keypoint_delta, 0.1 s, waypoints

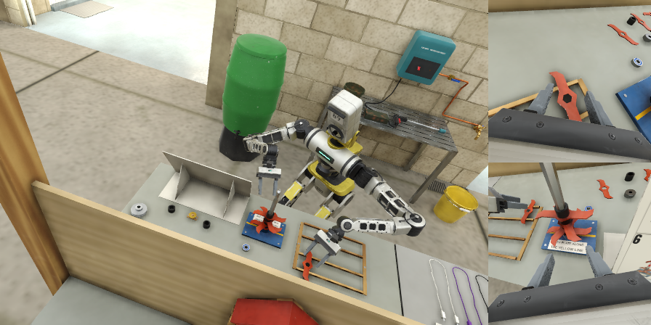R 301 1038 965, 4 68 -73, -100 0 -6, 60. L 499 1109 676, -56 68 -47, -64 0 77, 60. Base. Camera 1169, 12 66 74, 98 -18 0

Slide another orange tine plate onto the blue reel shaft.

R501500500498500500498500501 L495530501502500496505500498 B500500501
